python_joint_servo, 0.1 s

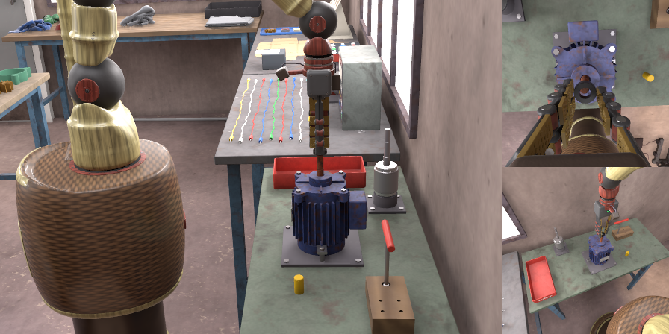R joints 17 7 26 101 0 46 -2, 521 -145 274, 0 1 -100, -26 -97 0, 30. Torso joints 254. Base. Camera 153 -1464 796, 14 91 -39, 98 -18 -5
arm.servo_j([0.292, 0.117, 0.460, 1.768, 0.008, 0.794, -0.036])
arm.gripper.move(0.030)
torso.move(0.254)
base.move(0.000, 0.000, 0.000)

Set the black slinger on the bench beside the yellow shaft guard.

arm.servo_j([0.322, 0.105, 0.435, 1.752, 0.007, 0.853, -0.064])
arm.gripper.move(0.000)
